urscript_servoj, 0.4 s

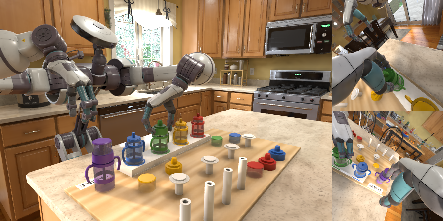R joints 134 83 -82 134 78 -81 51, 566 -342 219, 0 0 -100, 100 0 0, 80, tips 22 8 153, 34 108 154, 9 108 155. L joints 125 28 -90 94 125 -69 -53, 654 -78 133, -1 1 -100, 41 91 0, 49, tips 21 -19 153, 34 -89 154, 9 -88 154. Torso joints 405. Base. Camera 1218 -667 373, -65 73 -21, 74 67 0
servoj([2.3446, 1.4493, -1.4353, 2.3322, 1.3623, -1.4197, 0.8979]) # right
rq_move(84) # right
set_thumb([0.022, 0.008, 0.153]) # right
set_index([0.034, 0.108, 0.154]) # right
set_middle([0.009, 0.108, 0.155]) # right
servoj([2.1879, 0.4934, -1.5722, 1.6479, 2.1752, -1.2017, -0.9254]) # left
rq_move(150) # left
set_thumb([0.021, -0.019, 0.153]) # left
set_index([0.034, -0.089, 0.154]) # left
set_middle([0.009, -0.088, 0.154]) # left
set_torso([0.405])
set_base([0.000, 0.000, 0.0000])

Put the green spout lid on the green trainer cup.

servoj([2.1900, 0.4974, -1.5745, 1.6552, 2.1670, -1.1945, -0.9087]) # left
rq_move(146) # left
set_thumb([0.021, -0.018, 0.153]) # left
set_index([0.034, -0.092, 0.155]) # left
set_middle([0.009, -0.089, 0.154]) # left
set_base([0.000, 0.000, -0.0001])
